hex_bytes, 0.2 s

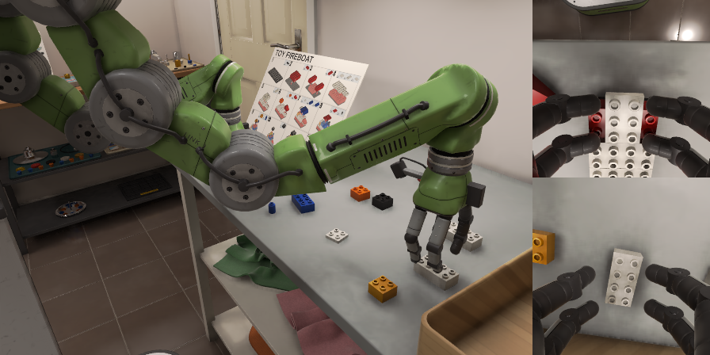R 248 416 545, 0 100 1, 73 0 68, 44, tips 18 -30 147, 18 29 147, -18 29 146, -18 -30 147. L -107 442 907, 0 100 1, -50 -1 87, 35, tips 18 27 129, 18 -24 129, -18 -25 129, -18 26 130. Base. Camera 469, -3 44 90, 100 7 0

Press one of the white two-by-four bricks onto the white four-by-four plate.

8018007F88067FE993A6D8008008008008008008008008008008008007FD8007CF800800800B7480080180D8007F48078007F780C800800800800800800
